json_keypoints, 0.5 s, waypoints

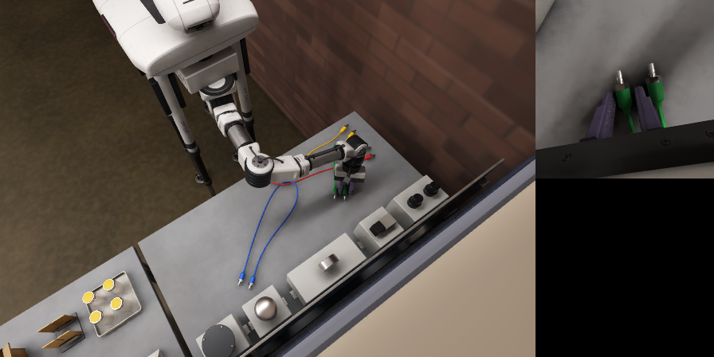R 739 244 16, 25 -22 -94, -65 -76 0, 28. Base. Camera 1042 -269 1177, -40 22 -89, 55 83 -5
{"arm": {"points": [708.4, 270.2, 128.7, 754.4, 261.7, 15.7, 723.3, 225.6, 15.8]}, "base": [0.0, 0.0, 0.000]}

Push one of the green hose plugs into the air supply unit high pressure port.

{"arm": {"points": [708.4, 270.2, 129.7, 745.4, 251.2, 16.7, 732.3, 236.1, 16.7]}}
